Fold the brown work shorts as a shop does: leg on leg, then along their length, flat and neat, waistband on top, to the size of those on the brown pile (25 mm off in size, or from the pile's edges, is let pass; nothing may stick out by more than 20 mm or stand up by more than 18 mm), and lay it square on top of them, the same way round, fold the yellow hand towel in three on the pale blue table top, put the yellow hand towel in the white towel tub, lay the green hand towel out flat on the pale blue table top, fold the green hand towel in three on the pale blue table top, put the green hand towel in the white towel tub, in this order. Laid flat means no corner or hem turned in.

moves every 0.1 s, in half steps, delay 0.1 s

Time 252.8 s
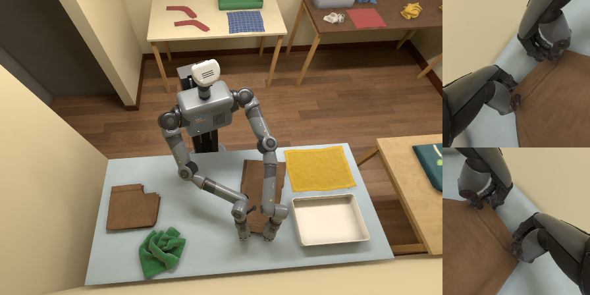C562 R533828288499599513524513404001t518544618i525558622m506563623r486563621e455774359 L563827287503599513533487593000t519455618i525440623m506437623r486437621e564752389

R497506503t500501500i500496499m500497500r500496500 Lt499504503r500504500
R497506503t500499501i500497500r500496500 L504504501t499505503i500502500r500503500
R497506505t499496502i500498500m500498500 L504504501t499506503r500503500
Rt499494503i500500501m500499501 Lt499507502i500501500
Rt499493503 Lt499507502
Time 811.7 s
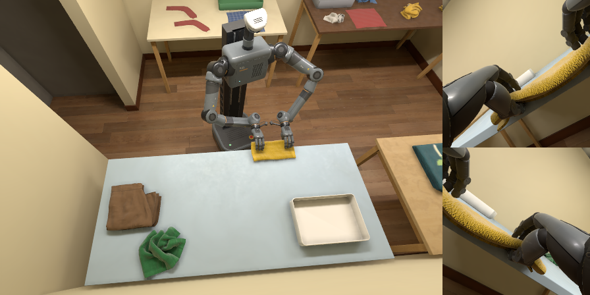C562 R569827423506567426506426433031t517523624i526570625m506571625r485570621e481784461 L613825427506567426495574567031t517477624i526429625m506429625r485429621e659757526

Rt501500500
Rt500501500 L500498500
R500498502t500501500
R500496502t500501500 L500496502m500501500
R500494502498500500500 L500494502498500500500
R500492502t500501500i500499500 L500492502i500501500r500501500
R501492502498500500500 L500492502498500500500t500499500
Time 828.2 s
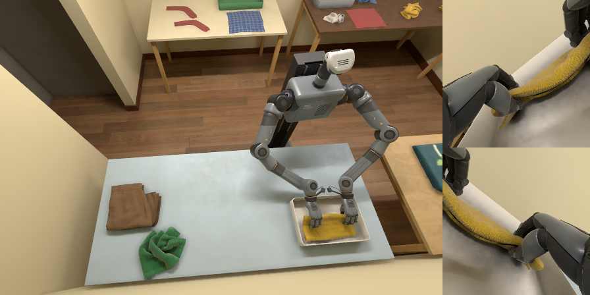C562 R635822298504588453507453412017t517530623i525564624m506564624r486563621e555767387 L678821302504588453493547588018t517470623i525436624m506436624r486437621e732751405

R498504510512500501500t500496500i500503500m500503500r500504500 L498504510512500501500t500504500i500497500m500497500r500496500
R500502508512500501500t500492500i501507500m500508500r499508500 L498502508512500501500t500508500i501492500m500492500r499491500
R500500508512500501500t500497500i500502500m500502500r500503500 L498500508512500501500t500502500i500497500m500497500r500497500
R501500506512500501500t500493500i501507500m500506500r499507500 L501500506512500501500t500507500i501493500m500493500r499493500
R499502506514500501500t500497500i500503500m500502500r500503500 L501500506512500501500t500503500i500498500m500497500r500498500
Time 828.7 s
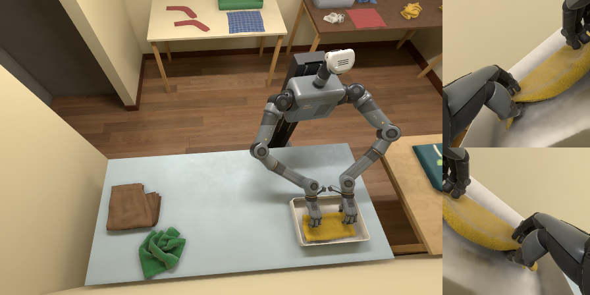C562 R634823301504593463507463407031t517523623i526570624m506570624r485571621e555765386 L678822305503593464493537593032t517477623i526429624m506429624r485429621e732748404

R499500504514500503500t500493500i501507500m500508500r499507500 L499498504512500503500t500508500i501493500m500493500r499493500e499478494
R499500504512500503500t500498500i500502500m500503500r500502500 L499498504514500503500t500503500i500498500m500498500r500498500
R501500506512500501500t500493500i501507500m500507500r499507500 L499500504514500501500t500507500i501493500m500493500r499493500
R498500508512500501500t500497500i500502500m500502500r500502500 L499500506512500501500t500502500i500498500m500498500r500498500
R498500508512500501500t500493500i501507500m500507500r499507500 L498500508512500501500t500507500i501493500m500493500r499493500
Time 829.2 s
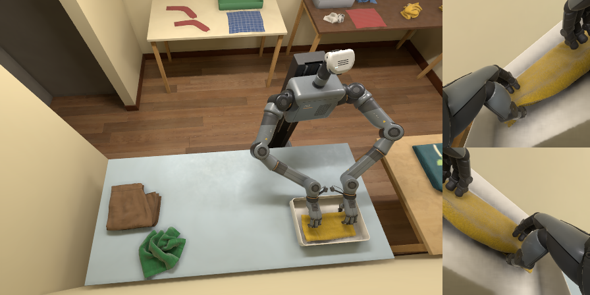C562 R634823303502597475508475404047t517515623i526578624m506579624r485579621e555763384 L678822306502597475492525596048t516485623i526421624m506421624r485421621e732743402

R500500508512500501500t500498500i500502500m500502500r500502500e502484492 L500502510512500501500t500502500i500498500m500498500r500498500
R502500509512500501500t500493500i501507500m500507500r499507500 L498500510512500501500t500507500i501493500m500493500r499493499
R500500510512500501500t500498500i500502500m500501500r500501500 L500500508510500500500t500502500i500499500m500499500r500499499
R500502510510500500500t500493500i501506500m500506500r499506500 L500502508508500500500t500507500i501494500m500494500r499494500
R499500506506500501500t500498500i500501500m500501500r500501500 L499500506508500500500t500502500i500499500m500499500r500499500
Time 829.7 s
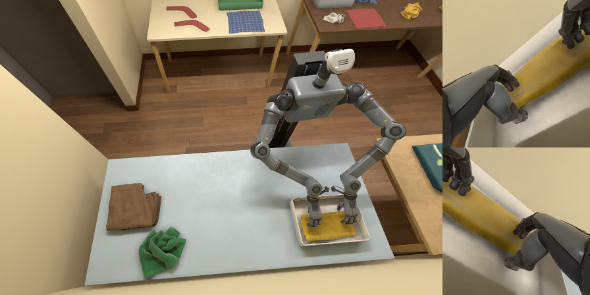C562 R634823305502599486508486401059t516509623i527585624m506585624r484585621e555760383 L678822309501599485492515599060t516491623i527415625m506415624r484415621e731740401

R499500504504500501500t500493500i501506500m500507500r499507500 L499500504t500506500i501493500m500493500r499493500
Rt500490500i501510500m500511500r499510500 L499500504502500500500t500510500i501490500m500490500r499490500
Rt500488500i501511500m500512500r499512500 Lt500511500i501489500m500489500r499489500
hold
Ri500503500
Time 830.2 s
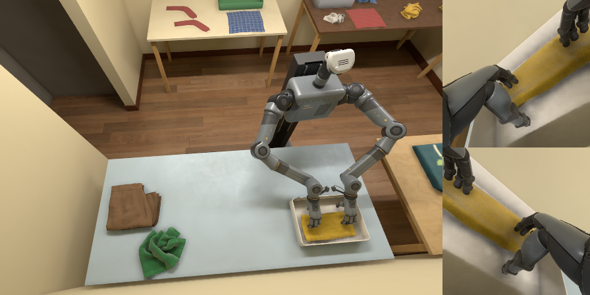C562 R634823306501599487508487401086t516495623i528597625m506598624r483598622e555760383 L677822310501599488492513599085t516504623i528402625m506402625r483402621e731739401

hold
R500498502t501501500i500499500r500499499 L500496500t501499500i500501500m500501500r500501500
R500484502t501506501i500496501m500498500r500498499 L500482500
R500464502t500503500i500497500r500499500 L500464500t500496500i500503500m500503500r500503500
R501442506t500504500i500496500m500495500r500496500 L499442504500498500500t500496501i500502500m500501500r500504500e510464502
R498430510500500502500t500503500i500498500m500499500r501494500 L498428508498498500500t500492501i500504501m500502500r501506500e513452505
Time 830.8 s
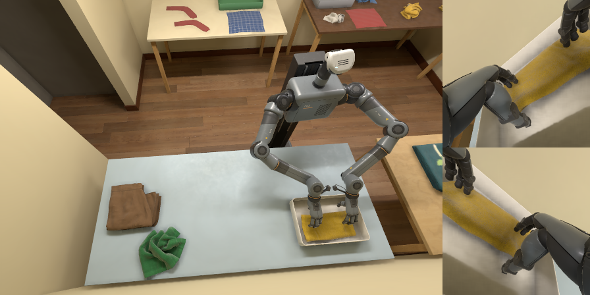C562 R634816307501599487508487401080t517499624i528594625m506596624r483597621e553757383 L677815310501599487492513599081t517502623i528405625m506404625r483405621e733734402

R494424517494500501500t500501500m500498500r500498500 L503424515494500499500t500495500i500505500m500505500r500504500
R491428522490500500500t500504500i500495500m500495500r500495500 L505428522490500500500r500505500
R489444522490500500500t500504500i500496500r500495500 L507442522490500500500t500497500i500503500m500505500r500505500
R492460517492500500500t500504500i500496500m500495500e481480504 L506458518492500498500t500496500i500504500m500505500
R494480509t500504500i500496500m500495500r500496500 L504478509t500499500i500501500m500501500
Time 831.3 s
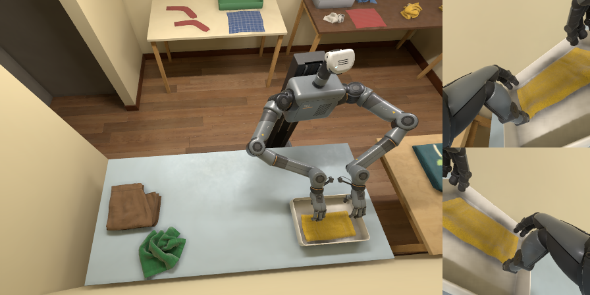C562 R632799311501598479508479402070t517504624i527589625m506590624r484589621e546751384 L679798315502598479492521597067t517495624i527411625m506410625r484412621e739726407

Rt500502500i500499500m500499500 Lt500496500i500502500m500501500r500501500
R500500498t500506500i500497500m500499500 Lt500499500m500502500
Rt499500500i500500499 Lt500498500m500501500
Rt500503500i500497500m500498500 Lt500494500i500504500m500503500
Rt500499500i500500501 L500500502t499500500i500500499m500501500
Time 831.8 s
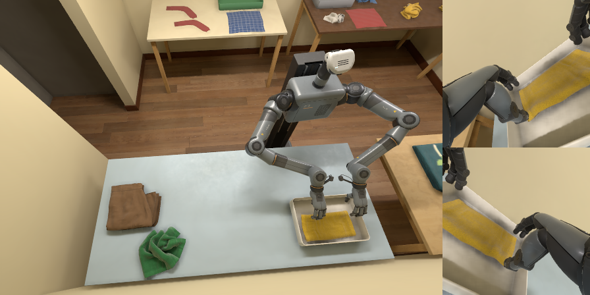C562 R632799311501598479508479402063t517508624i527586624m506588624r484586621e546750384 L679797315502598480492521597061t517491624i527413625m506413625r484413621e740726407

Ri500500501 Lt500502500i500501500m500501500
Ri500501500 L500500502
hold
hold
R502502500504500499500t500502500i500499500m500498500r500499500 L500502500503500503500t500499500i500501500m500502500r500502500
R506506499509500498500m500499500r500495500 L498506500507500504500t500497500i500502500m500501500r501506500
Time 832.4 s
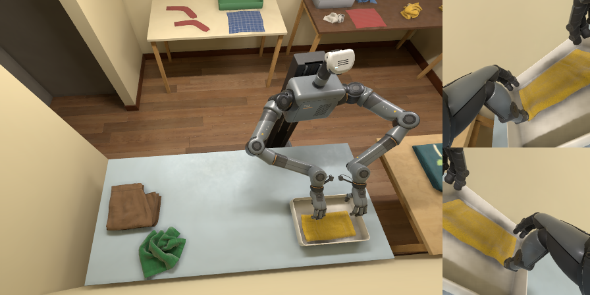C562 R632799311501598480508480402063t517507624i527586625m506586624r484586621e546750384 L679797315502598480492520598062t517493624i527414625m506414625r484413621e740726408

R511514496513500497500t500507500i500497500m500498500 L495514497513502505500t500499500m500502500r500502500
R513522495519500498500t500503500i500497500m500495500 L495522497519502506500t500494500i499506500m500505500r500505500e483488486
R512530494523500497500t500504500i499492500r500495500 L495530495521502507500t500491500i500505500r500505500
R509538496524500495500t500506500i499494500m500493500r501493500 L495536495521502505500t500494500i499506500m500507500r501507500
R507544496524500495500t500511500i499490500m500490500 L499544498523500505500t500492500i500505500m500510500
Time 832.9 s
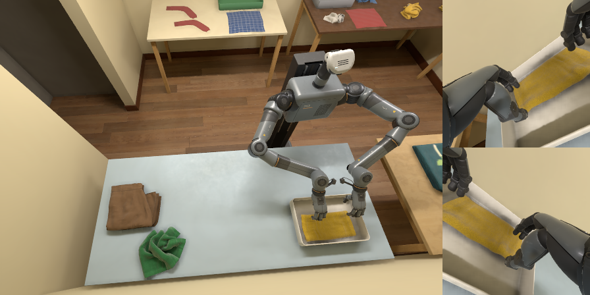C562 R635805311504600496508496400051t517513624i527580625m506581625r485579621e551751381 L677804315496600496492504600049t517485624i527420625m506419625r485421621e735725404

R505546495521500497500i499494500m500495500r500495500 L499548498521500507500t500497500i499505500m500505500r500505500
R502552499513498499500t500503500i499494500m500495500r500495500 L499554498513500505500t500497500i499506500m500505500r500505500
R500556500m500499500 L500554500t500496500m500503500r500504500
R500546500500500500500t500504499i500495499m500497500 L501544502t500497500i500502500m500502500r500503500
R500530500t500501500i500499500m500499500e506506501 L500530502t500493498i500504499m500503499
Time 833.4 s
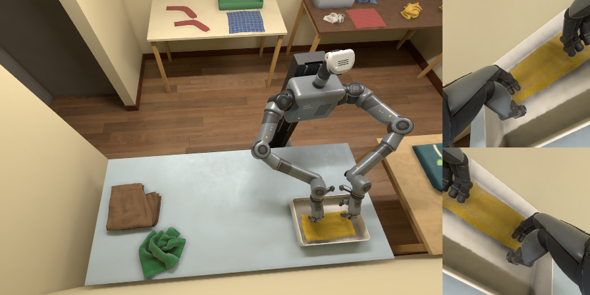C562 R635819311506599509509509401034t517521624i526571625m506573625r485571621e555757381 L677817315493599509492491599034t517479624i526428625m506428625r485428621e731731401

R500514502t500501500m500498500 L500514500t500499500i500502500m500501500
Rm500499500 L500504500i500501500
Ri500501500 Li500499500
hold
R500500500 L500500500
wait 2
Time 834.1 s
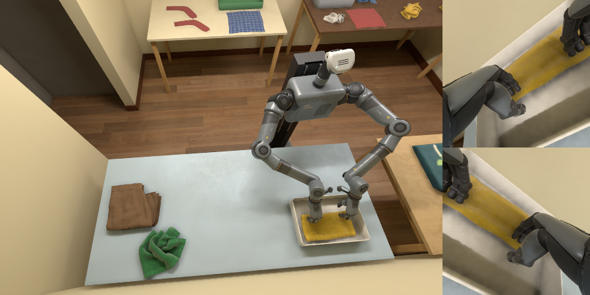C562 R636821311506599509508509401032t517523624i526571625m506571624r485571621e556756381 L677820315493599508492491599032t517478624i526430624m506429625r485429621e731732400

L500500498
hold
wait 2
R500502500 L500502502
R500506500 L500506502
R500510502 L500508502
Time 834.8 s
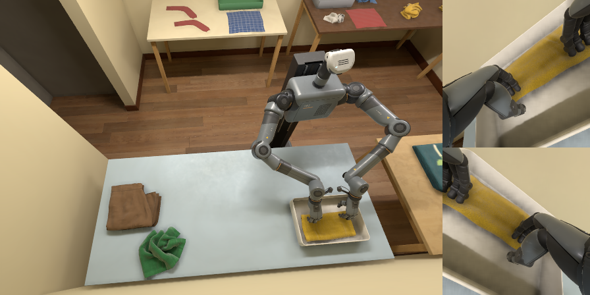C562 R636822311506599509508509401032t517523624i526571625m506571624r485571621e556757381 L677821315493599508492491599032t517478624i526430624m506429625r485429621e731733400

R500510502 L500510500
R501510502 L500510500
R501510502 L500510502
R500512500 L500512502
R500512500 L500512502
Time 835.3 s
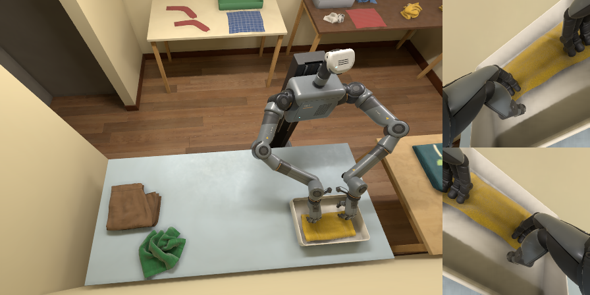C562 R636824311506599509508508401032t517523624i526571625m506570624r485571621e556758382 L677823315493599508492492599031t517478624i526429624m506430624r485429621e731735400

R501510502 L500512502
R501510502 L500512500
R500512502 L500512500
Rm500501501 L500512502m500499501r500499500
R500512500 Lm500498501
L500512502i500499501
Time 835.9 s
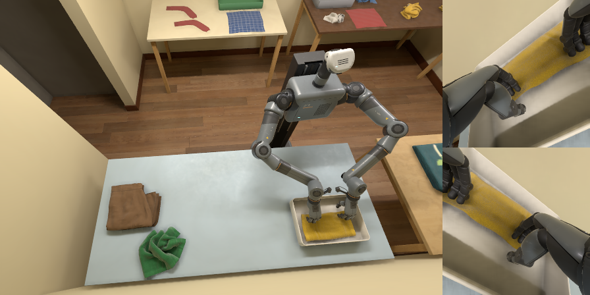C562 R636825311506600508508507401031t517523624i526570625m506570624r485570621e556758382 L677824315493600507492493599031t517478624i526430624m506430624r485430621e730735400

hold
Rm500502501r500501501
Ri500501500 Lm500498501r500499501
R500504502r500502500 L500506500i500499500r500498501
R500492502504500501500 L500492500504502501500
R500476500m500502501 L500474500i500498500m500497501r500498500
R499458498504500501500m500502500 L500458500
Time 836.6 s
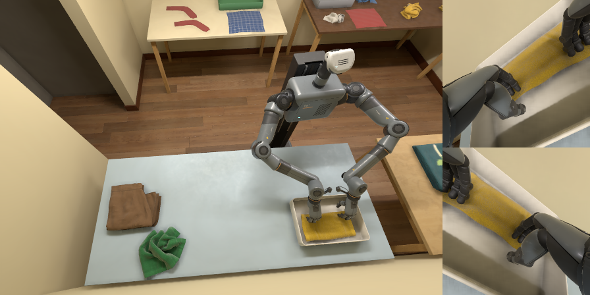C562 R636822311505599509508509401032t517523624i526571625m506572625r485572621e556757381 L677821315493599508493491599033t517478624i526429625m506428625r485428621e731734401

R498450500t500499500 L500452500502500499500t500501500m500499500
R498456501m500500499 L500456500m500501500r500501500
R500472500 L500470500502500500500i500501500
Rm500499500
hold
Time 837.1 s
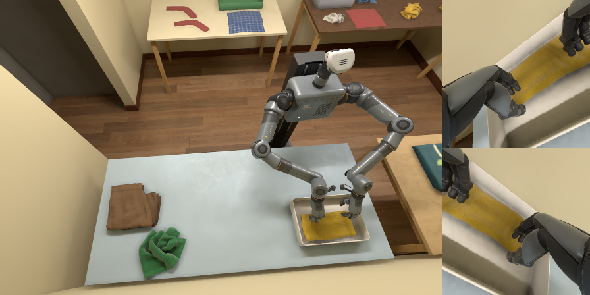C562 R636813311505599510508510401033t517522624i526571625m506572625r485572621e555754381 L677812315493599510493490599034t517478624i526428625m506428625r485428621e732728401

R500500500 L500500500
hold
hold
R500490502496500501500t500498500i500502500m500502500r500501500 L500492502496500499500t500502500i500498500m500499500r500498500
R497476503489500502500i500503500r500502500 L501480502491500496500
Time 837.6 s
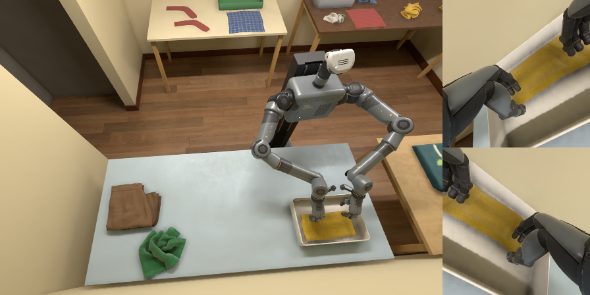C562 R635813311505599509508509401034t517522624i526572625m506572625r485573621e554753381 L677812315493599509493491599034t517479624i526428625m506428625r485428621e733728402

R492460508481500504500t500494500i501506500m500506500r500505500 L503464507481498494500t500505500i501494500m500495500r499494500e517482514
R484448515474500504500t500498500i500502500m500502500r500502500e467480509 L503450513475498492500t500501500i500499500m500498500r500499500
R477444521472500504500t500494500i501506500m500506500r499506500 L506444520473498492500t500506500i501495500m500494500r500495500
R472446524473500502500t500498500i500501500m500501500r500502500 L509446525475498492500t500501500i500499500m500499500r500499500
R463452537477500501500t500493500i501506500m500506500r499507500 L512450538477500495500t500506500i501494500m500494500r499494500
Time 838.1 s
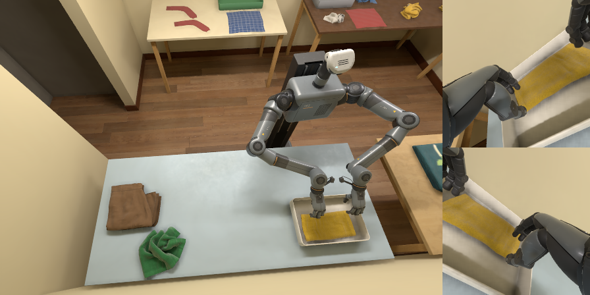C562 R631799315502599486508486401047t517516624i526578625m506579625r485579621e545749384 L679799318501599487491513599045t517484624i526423625m506422625r485422621e740724408

R455454545480500499500t500498500i500501500m500501500r500501500 L513452550480500497500t500501500i500499500m500499500r500499500
R459466542485500501500t500493500i501506500m500506500r499506500 L513462550484500498500t500506500i501494500m500494500r499494500
R470480532492500500500i501506500m500505500r500505500 L509476539490500498500t500507500i501494500m500494500r499494500
R486492517 L506490520
R495500503500500500500i500502500 Lm500497499
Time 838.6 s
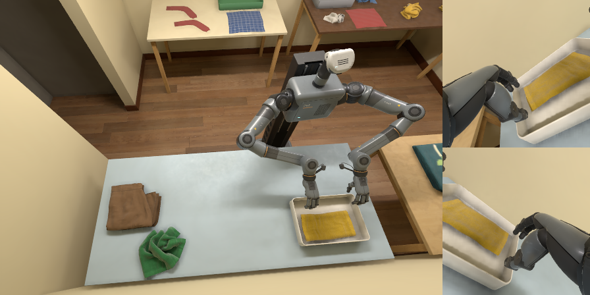C562 R622791324502597474508474404061t517508624i527586625m506585625r484586621e533746392 L681790329502597474492526596060t517491624i527415625m506415625r484415621e748722417

hold
hold
hold
B500500497
B500500491
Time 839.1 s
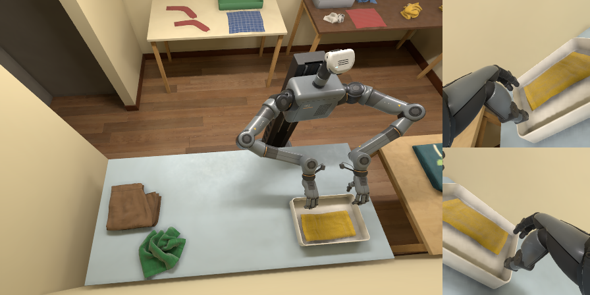C562 R621791323502597474508474404062t517508624i527586625m506586625r484586621e533746392 L681790328502597474492526596062t517493624i527415625m506414624r484414621e748722417

B500500484
B500500477
B500500471
L498500501 B500500465
L498500500 B500500460
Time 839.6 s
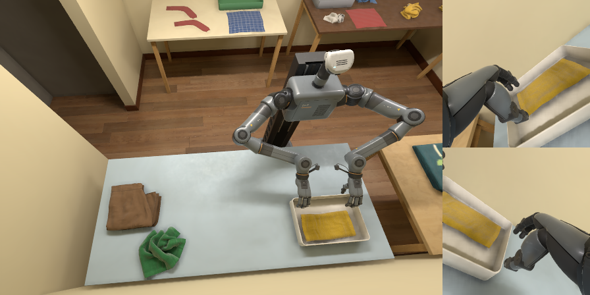C562 R608791325500597474499474403062t517508624i527586625m506586625r484586621e526746402 L668790324500597474501526597062t517493624i527415625m506414624r484414621e742722407

R498500501 L498500500 B500500454
B500500449
B500500445
B500500440
L498500501 B500500435
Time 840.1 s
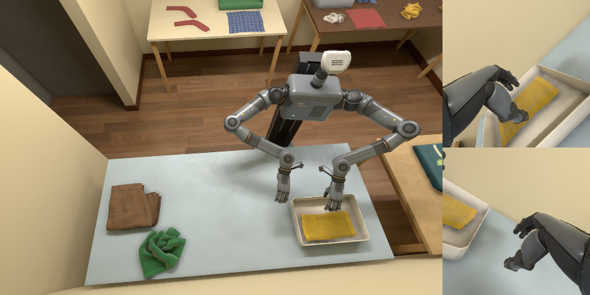C562 R579791333495597475480474405062t517508624i527586625m506586625r484586621e514746424 L638790320495597475520526595062t517493624i527415625m506414624r484414621e727722386

B500500431
B500500428
R498498501 B500500424
B500500421
B500500419
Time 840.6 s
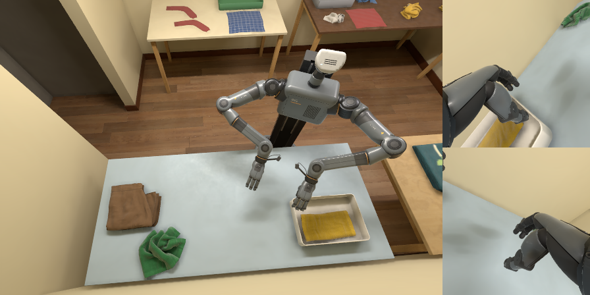C562 R542791353488597477455474414062t517508624i527586625m506586625r484586621e504746459 L595790325488597477545525586062t517493624i527415625m506414624r484414621e699722364

B500500417
B500500416
B500500415
L500498502 B500500414
L500498502500502502500 B500500414
